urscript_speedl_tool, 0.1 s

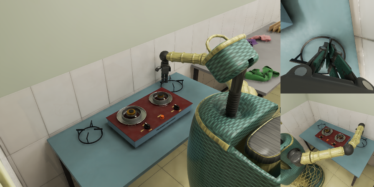R 153 1017 1701, 0 100 0, -8 0 100, 5. Base. Camera 1080, -3 56 83, 100 6 0

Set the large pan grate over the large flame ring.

speedl(in_tool([-0.002, -0.002, -0.023, 0.00, 0.00, 0.00]), a=5)
rq_move(255)
set_base([0.000, 0.000, 0.00])
